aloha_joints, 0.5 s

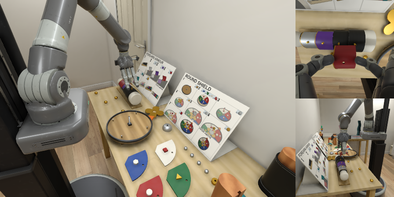R joints -68 37 -18 100 1 51 110, 400 457 169, 3 1 -100, 16 -99 -1, 50, tips 0 -38 161, 30 120 161, 0 35 163, -30 113 167. Torso joints 780. Base. Camera 240 -549 657, 25 81 -53, 96 -30 0
[-1.184, 0.643, -0.322, 1.741, 0.020, 0.896, 1.922, 0.33, 0.000, -0.038, 0.161, 0.030, 0.120, 0.161, 0.000, 0.035, 0.163, -0.030, 0.113, 0.167, 0.780, 0.000, 0.000, 0.000]

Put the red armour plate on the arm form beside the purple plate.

[-1.203, 0.665, -0.311, 1.707, 0.021, 0.903, 1.932, 0.23, 0.000, -0.035, 0.161, 0.030, 0.125, 0.156, 0.000, 0.031, 0.162, -0.030, 0.116, 0.165, 0.780, 0.000, 0.000, 0.000]
